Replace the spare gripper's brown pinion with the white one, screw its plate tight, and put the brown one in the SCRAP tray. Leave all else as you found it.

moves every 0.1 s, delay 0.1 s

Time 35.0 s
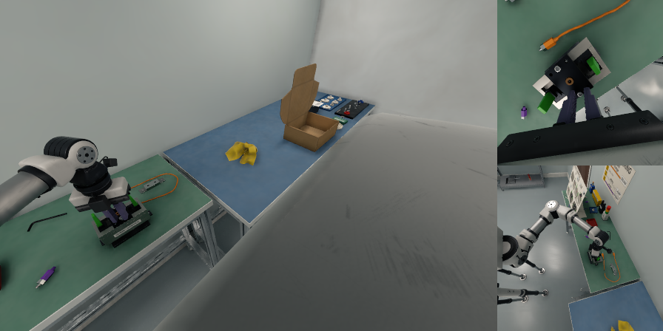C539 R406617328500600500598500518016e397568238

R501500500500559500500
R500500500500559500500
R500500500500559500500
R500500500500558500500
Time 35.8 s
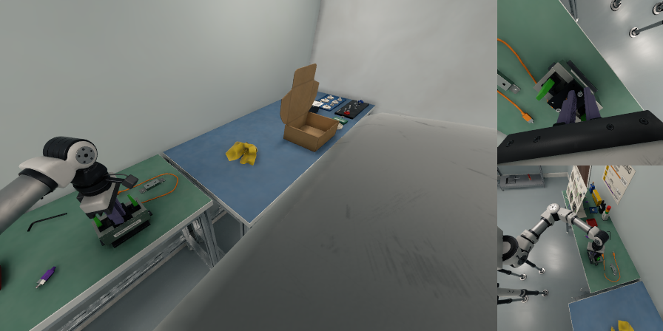C539 R406617328500600500512500401016e397573239

R500500500500559500500
R500500500500559500500
R500500500500559500500
R500501500500555500500
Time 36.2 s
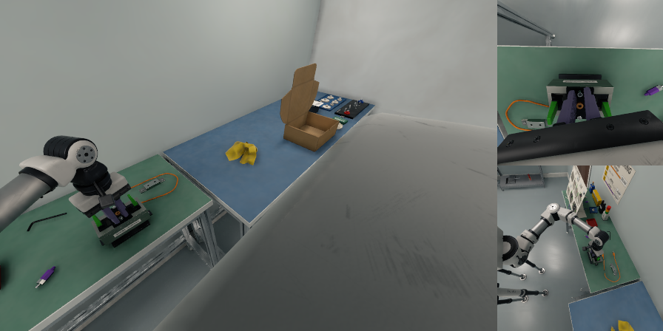C539 R406616328500600500436500423016e397572239

R500500500500536500500
R500500500500515500500
hold
R500500500500500500484
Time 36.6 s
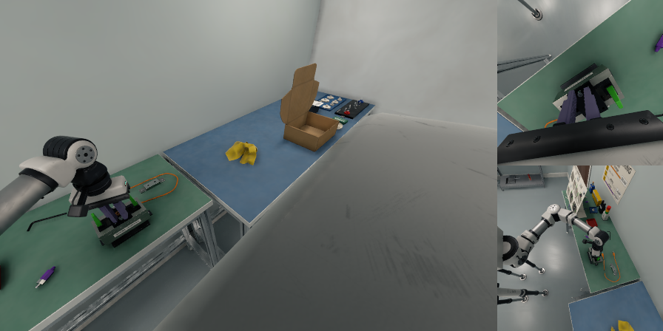C539 R406616328500600500410500456016e396573239

hold
hold
hold
hold
hold
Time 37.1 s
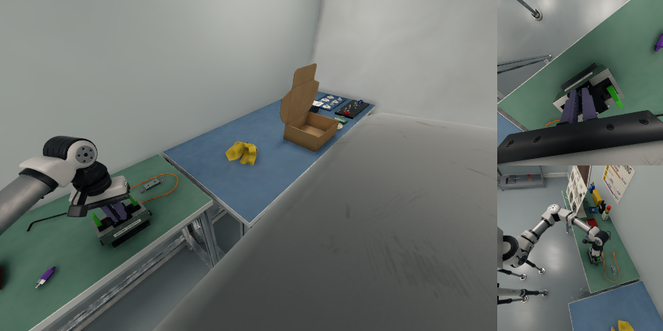C539 R406616328500600500410500456009e396573239

R500500500500496500500
R500500500500477500500
R500500500500457500500
R500500500500444500500
R500500500500442500500
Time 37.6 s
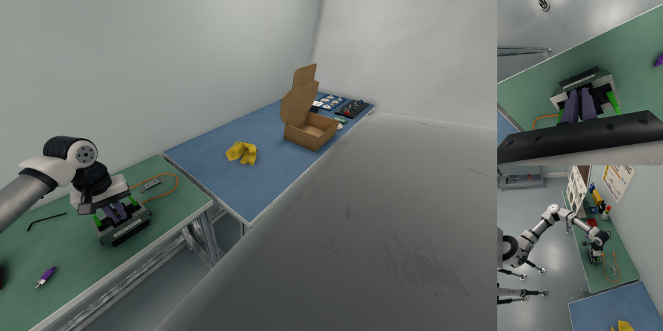C539 R406616328500600500433500425009e397571239

R500500500500441500500
R500500500500442500500
R500500500500442500500
R500500500500441500500
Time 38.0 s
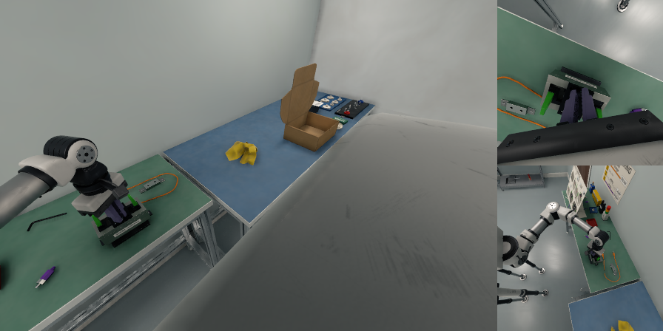C539 R406616328500600500498500400009e397569238

R500500500500441500500e501494499
R500500500500441500500
R500500500500442500500
R500500500500442500500
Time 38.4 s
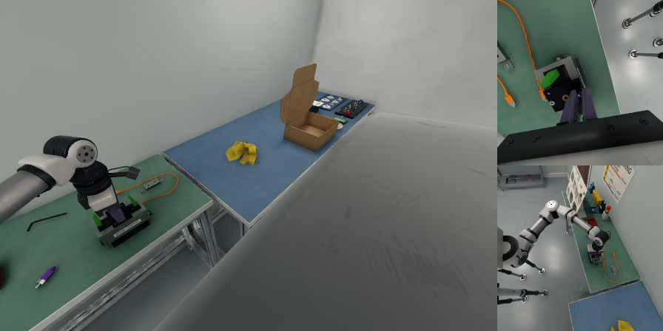C539 R406616328500600500578500437009e398564238

R500500500500441500500
R500500500500441500500
R500500500500441500500
R500500500500442500500
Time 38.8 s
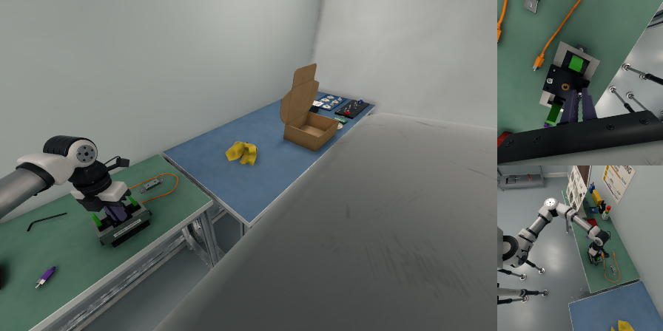C539 R406616328500600500600500503009e399561238

R500500500500442500500
R500500500500441500500
R500500500500441500500
R500501500500441500500e504487501
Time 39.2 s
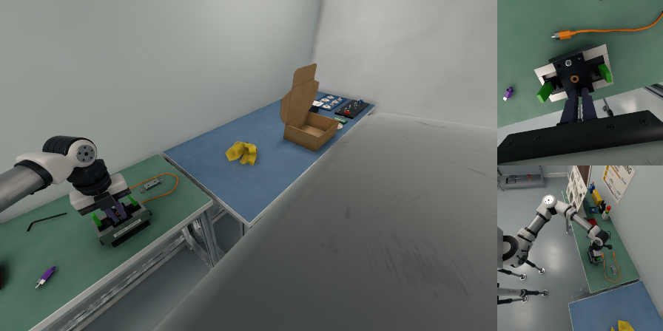C539 R406616328500600500567500574009e400555237

R500501500499442500500e501497501
R500500500499442500500e499503501
R499500500500442500500
R499500500500441501500e499503499
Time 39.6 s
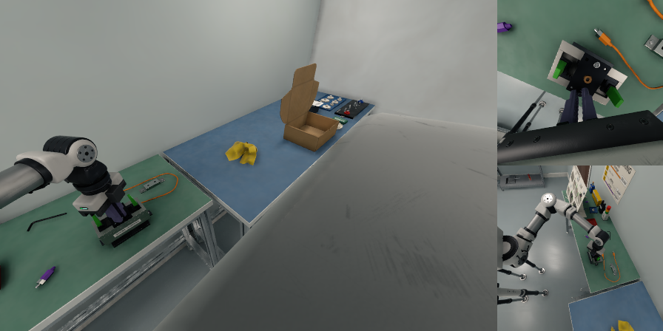C539 R406616328500600500483500598009e401552238

R500500499500441500500e499503500
R500501500500445500500
R500499500500464500500
R500498500499485500500
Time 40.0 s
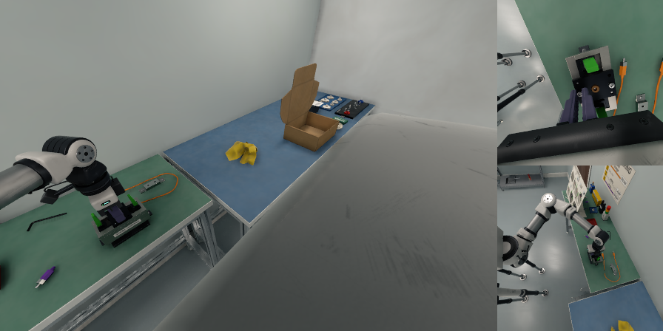C539 R406616328500600500419500558009e401551238

R500498500
R500499500500500500500
hold
hold
